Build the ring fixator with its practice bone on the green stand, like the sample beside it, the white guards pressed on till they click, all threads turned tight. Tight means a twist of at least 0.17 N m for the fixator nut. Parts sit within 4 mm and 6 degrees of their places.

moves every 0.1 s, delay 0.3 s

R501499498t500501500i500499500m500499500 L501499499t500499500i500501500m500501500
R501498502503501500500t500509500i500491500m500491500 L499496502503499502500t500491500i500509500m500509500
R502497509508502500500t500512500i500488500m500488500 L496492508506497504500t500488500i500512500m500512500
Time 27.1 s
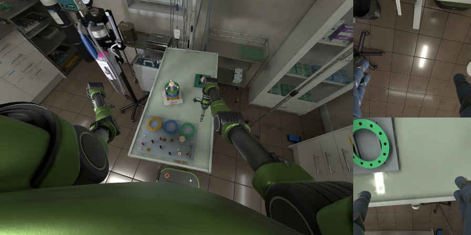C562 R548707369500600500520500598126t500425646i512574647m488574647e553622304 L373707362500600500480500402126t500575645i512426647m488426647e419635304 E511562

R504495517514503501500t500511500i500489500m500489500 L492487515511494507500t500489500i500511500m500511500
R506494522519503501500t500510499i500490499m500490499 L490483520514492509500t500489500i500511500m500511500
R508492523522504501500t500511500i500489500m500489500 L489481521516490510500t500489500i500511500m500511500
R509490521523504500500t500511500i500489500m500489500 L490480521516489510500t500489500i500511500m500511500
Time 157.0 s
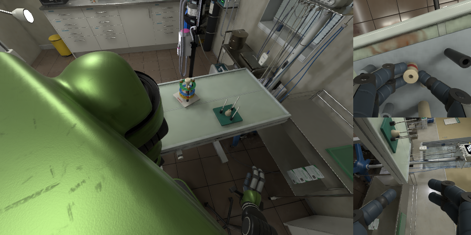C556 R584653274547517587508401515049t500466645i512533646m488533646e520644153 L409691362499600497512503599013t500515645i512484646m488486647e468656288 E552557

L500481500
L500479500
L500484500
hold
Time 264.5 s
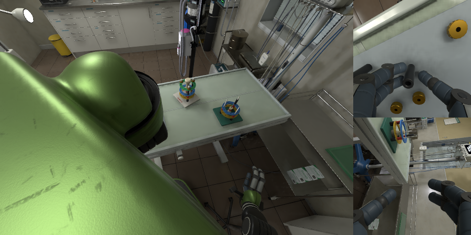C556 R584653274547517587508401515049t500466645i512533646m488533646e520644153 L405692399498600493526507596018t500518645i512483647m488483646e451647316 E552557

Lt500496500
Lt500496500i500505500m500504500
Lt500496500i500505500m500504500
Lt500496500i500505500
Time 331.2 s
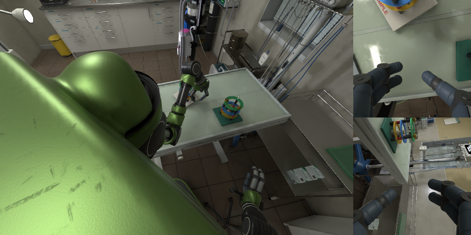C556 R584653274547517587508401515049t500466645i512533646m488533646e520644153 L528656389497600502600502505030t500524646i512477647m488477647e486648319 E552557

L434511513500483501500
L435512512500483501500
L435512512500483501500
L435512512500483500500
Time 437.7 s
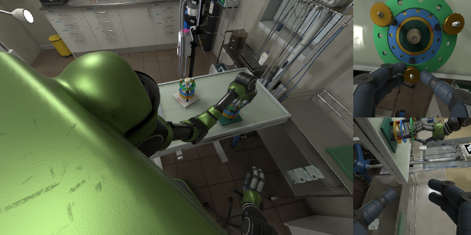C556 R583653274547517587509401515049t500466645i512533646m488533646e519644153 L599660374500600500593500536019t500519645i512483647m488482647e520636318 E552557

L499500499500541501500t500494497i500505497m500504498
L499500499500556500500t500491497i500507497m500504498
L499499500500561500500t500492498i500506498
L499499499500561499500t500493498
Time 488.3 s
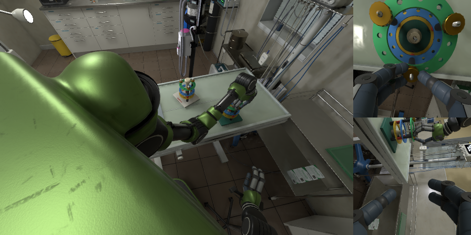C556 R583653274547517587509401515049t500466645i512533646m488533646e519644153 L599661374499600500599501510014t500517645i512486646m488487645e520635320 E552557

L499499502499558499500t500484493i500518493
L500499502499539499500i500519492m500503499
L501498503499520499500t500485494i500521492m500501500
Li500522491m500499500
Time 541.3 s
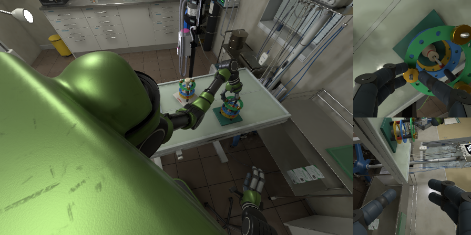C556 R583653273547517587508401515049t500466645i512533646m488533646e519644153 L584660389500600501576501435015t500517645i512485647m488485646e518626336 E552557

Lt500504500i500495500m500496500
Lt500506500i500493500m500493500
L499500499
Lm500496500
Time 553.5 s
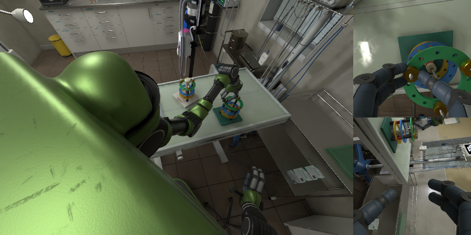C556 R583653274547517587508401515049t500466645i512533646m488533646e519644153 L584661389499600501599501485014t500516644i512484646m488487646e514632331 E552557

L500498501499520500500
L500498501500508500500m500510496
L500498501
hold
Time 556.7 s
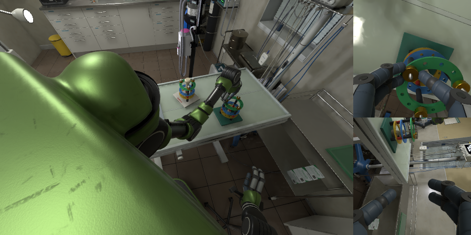C556 R584653274547517587508401515049t500466645i512533646m488533646e519644153 L584660390501600500589499546019t500517646i512482647m488481646e513637323 E552557

Lt500494498i500505499m500503499
L499500499500512501500t500488495i500510497m500507497
L499500499500534501500
L499499499500554501500t500487495i500510497m500507497
L499499500500565500500t500487495i500510497m500508497
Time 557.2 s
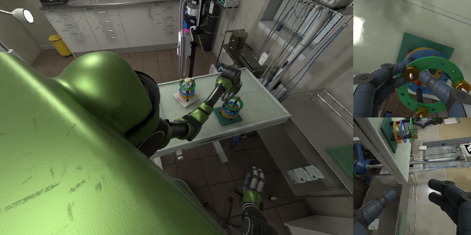C556 R584653274547517587508401515049t500466645i512533646m488533646e519644153 L584660390500600500589500545017t500518646i512483647m488485647e513637323 E552557

L499498500500568499500t500485494i500512496m500509496
L498498501500569499500t500484494i500515495
L499498502500558499500t500484493i500518493
L501498503499539499500i500520492m500502499
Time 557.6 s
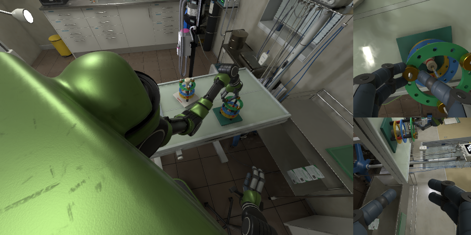C556 R583653274547517587509401515049t500466645i512533646m488533646e519644153 L584661389498600501599502484013t500515645i512482647m488488645e514634328 E552557

L501498504499520499500i500522491m500499500
hold
hold
Lt500486494i500523491m500497502
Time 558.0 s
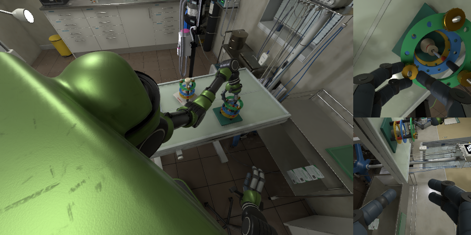C556 R584653274547517587508401515049t500466645i512533646m488533646e520644154 L584661389500600500570500428010t500514644i512480648m488494643e519625337 E552557

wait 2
Lt500493497i500512496m500499500
Lt500499500i500500501m500501499
Lt500501500i500498500m500500499
Lt500502500i500497500m500499499
Lt500503499i500496499m500497499
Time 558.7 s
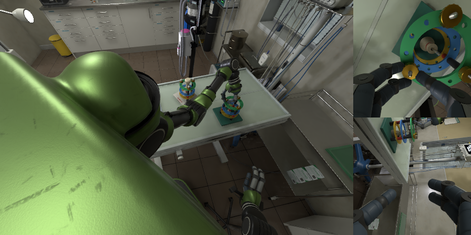C556 R584653274547517587508401515049t500466645i512533646m488533646e520644154 L584661389499600500568500427012t500515644i512480648m488492644e519624337 E552557

Lt500507499i500494499m500490500
Lt500508500i500497499m500487501
Lt500508501i500499499m500486502
Lt500503501i500501500m500488502
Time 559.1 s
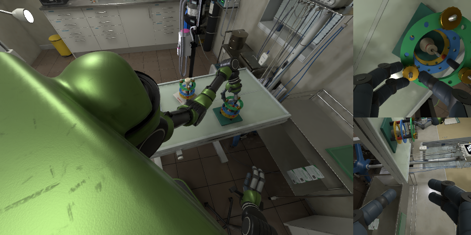C556 R584653274547517587508401515049t500466645i512533646m488533646e520644153 L584661389500600500568500427019t500518645i512477648m488489644e519624337 E552557

Lm500496502
Li500501500m500501501
hold
L499499499501488500500
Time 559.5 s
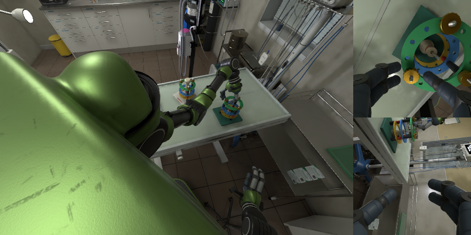C556 R583653273547517587509401515049t500466645i512533646m488533646e519644153 L584661390500600500568500427035t500526645i512475647m488473646e518624337 E552557

L500500499501466500500
L500500499500446500500
L499499499500435499500
L499498499500432499500
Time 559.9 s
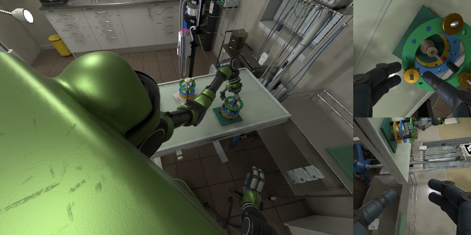C556 R583653273547517587508401515049t500466645i512533646m488533646e519644153 L584661390500600501573500432033t500525645i512475647m488476647e518624337 E552557

L500498498500432499500
L501499499500443499500t500496500i500505500m500505500
L501499499501463499500
L500499499501481500500t500496500i500505500m500505500
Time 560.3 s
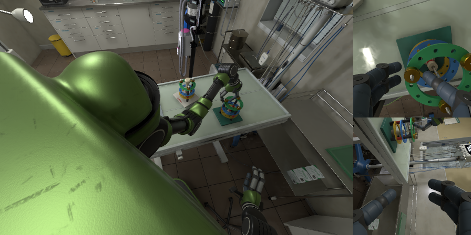C556 R584653273547517587508401515049t500466645i512533646m488533646e519644153 L584661390499600500599501513033t500525645i512475647m488476647e513635327 E552557

Lt500496500i500505500m500506500
L499499499t500496500i500505500m500505500
Lt500496500i500505500m500506500
Lt500496501i500501500m500506500
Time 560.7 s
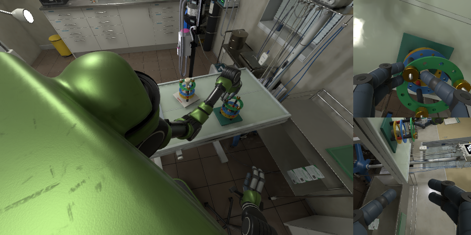C556 R583653274547517587509401515049t500466645i512533646m488533646e519644153 L584660390500600501589500545024t500521645i512480647m488481647e513637324 E552557

Lt500498499i500503499m500503499
Lt500491497i500508497m500507497
Lt500488495i500511496m500510496
L499499499500512500500t500489495
L499499499500534500500t500489495i500511496m500510496
L499499499500554500500t500489496
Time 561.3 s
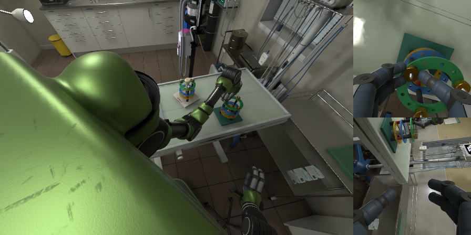C556 R584653274547517587508401515049t500466645i512533646m488533646e519644153 L584660390500600501589500546016t500517645i512483647m488485647e513637323 E552557

L499499499500565500500i500509497
L499499500500568500500t500488495i500511496
L499499501499569500500t500486494i500514495m500508497
L500498502499558499500t500485494i500518494
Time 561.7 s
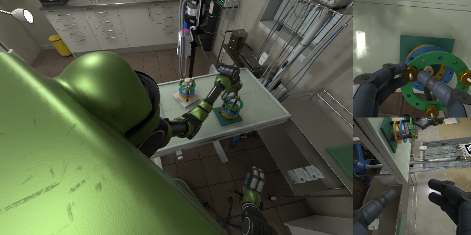C556 R583653274547517587509401515049t500466645i512533646m488533646e519644153 L584661390499600501599501515014t500516644i512485646m488487646e513635326 E552557

L501498503499539499500i500520492m500503499
L501498503500520499500m500499500
Li500522491
hold
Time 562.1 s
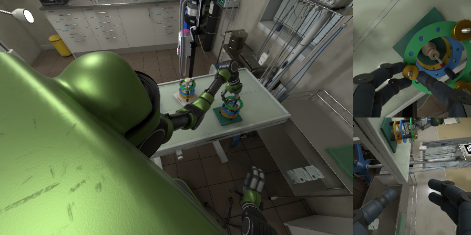C556 R584653274547517587508401515049t500466645i512533646m488533646e520644154 L584661389499600501576501435010t500515644i512481648m488494644e518626336 E552557

Li500523491m500496502
hold
hold
Lt500493497i500512496m500498500
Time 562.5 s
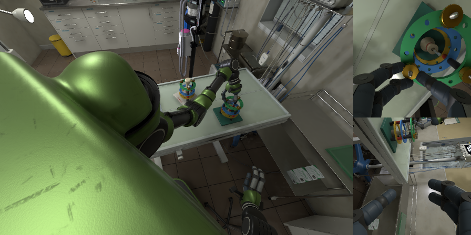C556 R584653274547517587508401515049t500466645i512533646m488533646e520644154 L584661389499600500568501427010t500514644i512480648m488495644e519625337 E552557

Lt500501500i500501500m500500499
Lt500502500i500499500m500498500
Lt500503500i500497500m500497500
Lt500503500i500496500m500495501
Lt500508500i500494499m500485501
Lt500507501i500496499m500479503
L502497504i500499499m500476503
Li500501499m500481502
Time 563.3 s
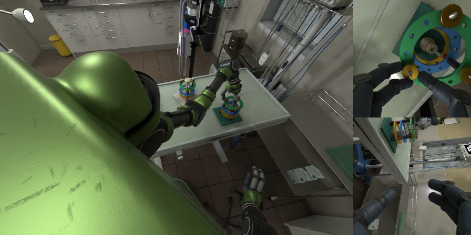C556 R584653274547517587508401515049t500466645i512533646m488533646e520644154 L584661389500600500568500427017t500519644i512476648m488494643e519625337 E552557

L499499499t500501501i500502500m500494502
Lm500502501
Li500501500m500506500
hold
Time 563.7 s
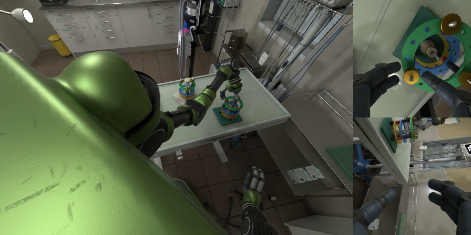C556 R583653273547517587509401515049t500466645i512533646m488533646e519644153 L584661390500600501568501427035t500524645i512475647m488470646e518624337 E552557

hold
L499492499
L498480499500498500500
L490471498500493500500t500495500i500505500m500504500
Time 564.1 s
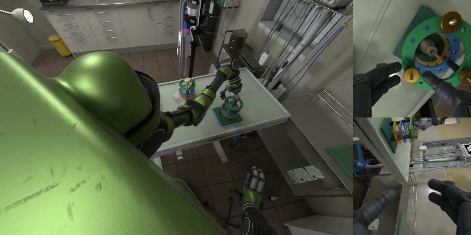C556 R583653274547517587508401515049t500466645i512533646m488533646e519644153 L584660390500600501568501427032t500525646i512476647m488475646e519624337 E552557

L477471496500487500500
L464477494500481500500t500495500i500505500m500504500
L457482493500479500500t500496500i500505500m500504500
L455486492500478500500t500497500m500504500
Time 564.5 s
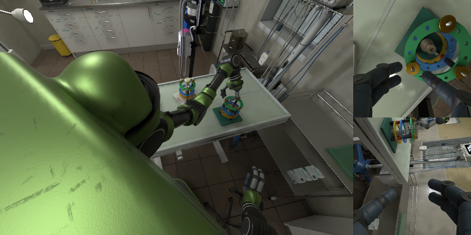C556 R583653273547517587509401515049t500466645i512533646m488533646e519644153 L581653389500600501573501432026t500521646i512479647m488478646e517625337 E552557

L455488493500478500500m500504500
L455490493500477500500t500492497i500506498m500505498
L454491493500477501500t500499500i500501500m500502500
L454492492499477501500t500501500
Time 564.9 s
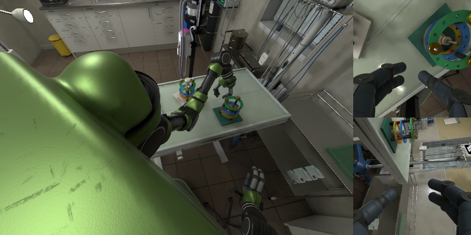C556 R584653273547517587508401515049t500466645i512533646m488533646e519644153 L566647387500600501589500453018t500518646i512483647m488482646e508634332 E552557

L454493492499478501500
L454493492500478500500
L453494493500478500500
L453495493500477501500
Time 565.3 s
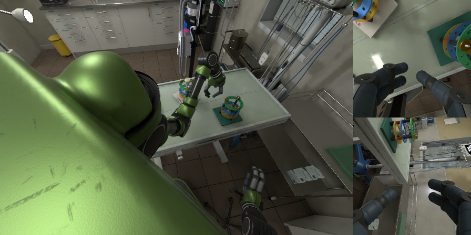C556 R584653274547517587508401515049t500466645i512533646m488533646e519644153 L550645385500600501598501480015t500516645i512485647m488484646e499640328 E552557

L454496492500478501500
L454497492500478501500
L453497492500478500500
L452498492500477501500
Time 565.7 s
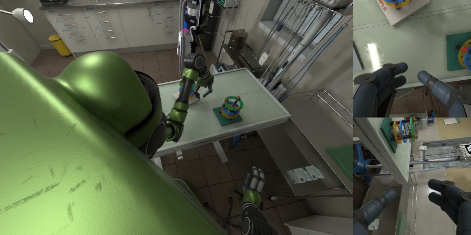C556 R584653274547517587508401515049t500466645i512533646m488533646e520644153 L534643383499600501600501507016t500517645i512485647m488484646e491645323 E552557

L452498492500477501500
L451499492500478501500
L449499492499478500500
L447500491499478500500
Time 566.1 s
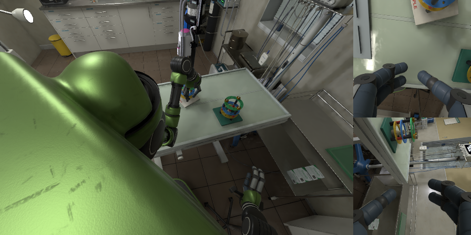C556 R584653274547517587508401515049t500466645i512533646m488533646e520644153 L519642381499600501595501531016t500517645i512485647m488484646e486648319 E552557

L445501491500478501500
L442503491500479501500
L439504491500480501500
L436506490500482501500
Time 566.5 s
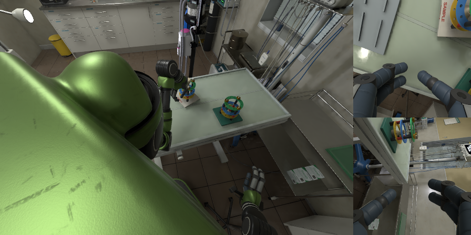C556 R584653274547517587508401515049t500466645i512533646m488533646e520644153 L499642378499600499581501558016t500517645i512485647m488484646e478651312 E552557

L435508490500485501500
L435510490500487501500
L435512490499488501500
L436515490499488501500
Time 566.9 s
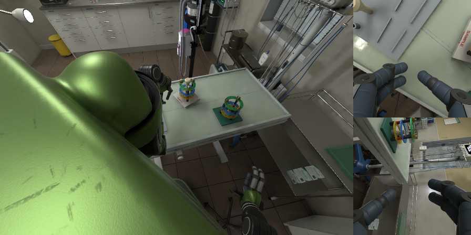C556 R584653274547517587508401515049t500466645i512533646m488533646e520644153 L479644376499600499568501574016t500517645i512485647m488484646e473653308 E552557

L437518490499488501500
L438522490500488501500
L440525490500488501500
L442529491500488501500
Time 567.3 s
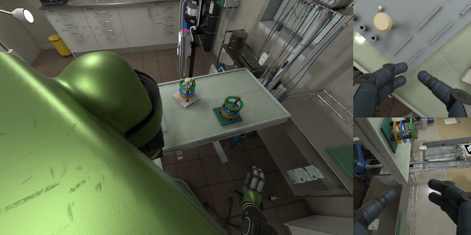C556 R584653274547517587508401515049t500466645i512533646m488533646e520644153 L457649373499600498556502583016t500517645i512485647m488484646e468654303 E552557

L445534492500488501500
L449541492500488501500
L455547493500488501500
L463552494500488501500
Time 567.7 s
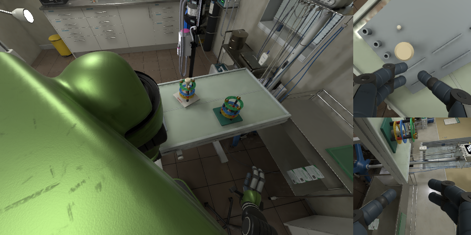C556 R584653274547517587508401515049t500466645i512533646m488533646e520644153 L435658370500600498543502590016t500517645i512485647m488484646e465654298 E552557

L472555496500489501500
L482552497500490501500
L491543498500492501500
L497529499500495501500
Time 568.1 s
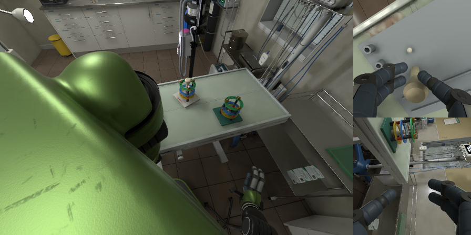C556 R584653274547517587508401515049t500466645i512533646m488533646e520644153 L419677368500600497527502596016t500517645i512485647m488484646e466655292 E552557

hold
L500504500
hold
hold
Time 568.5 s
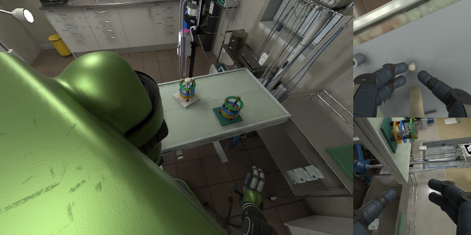C556 R584653274547517587508401515049t500466645i512533646m488533646e520644153 L416689368500600497520503598016t500517645i512485647m488484646e468656290 E552557

hold
hold
hold
L502499500
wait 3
L500505500
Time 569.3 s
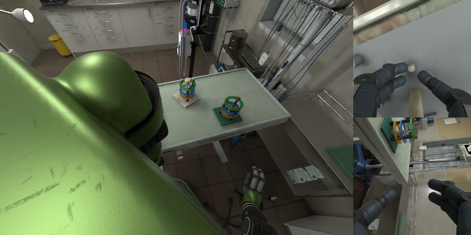C556 R584653274547517587508401515049t500466645i512533646m488533646e520644153 L416690368499600497520503598016t500517645i512485647m488484646e468656289 E552557

L499511500499499500500
L499516500
L500516500
L500511500
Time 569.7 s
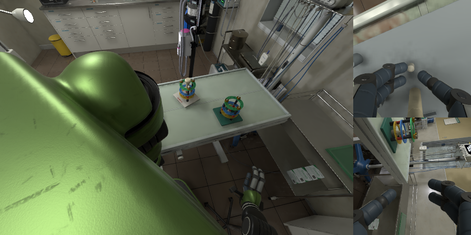C556 R584653274547517587508401515049t500466645i512533646m488533646e520644153 L417690368499600497520503598016t500517645i512485647m488484646e468656289 E552557

hold
hold
L500500499t500497500i500504500m500503500
Lt500496500i500505500m500504500
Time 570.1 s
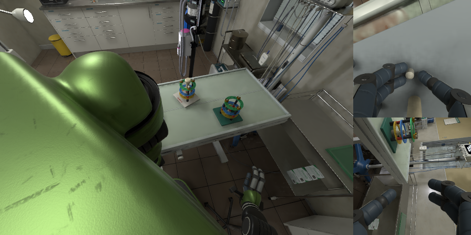C556 R584653274547517587508401515049t500466645i512533646m488533646e520644153 L416695368499600496520504598016t500517645i512485647m488484646e469656289 E552557

Li500505500m500504500
Lt500496500i500505500m500504500
Lt500496500i500505500m500504500
Li500505500m500504500
Lt500501500i500505499m500505500
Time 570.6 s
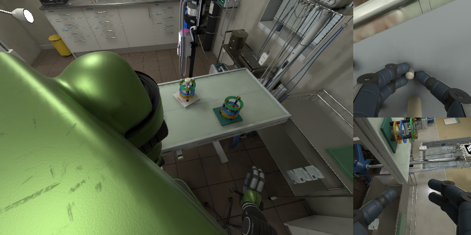C556 R584653274547517587508401515049t500466645i512533646m488533646e520644153 L416696368499600496520504598009t500514645i512489647m488487646e469656289 E552557

Li500500499m500505500
Lt500497499i500503499m500502499
Lt500495499
L500499500i500504499
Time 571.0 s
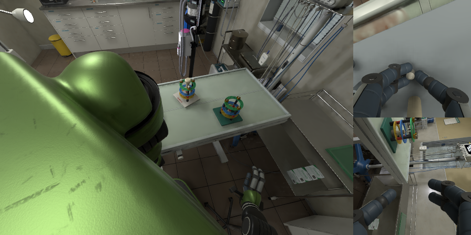C556 R584653274547517587508401515049t500466645i512533646m488533646e520644153 L416695368499600496519504598004t500512645i512493647m488491647e468656289 E552557

L500494499t500497499i500503499
L500487499m500502499
L500481499m500503499
L501479500
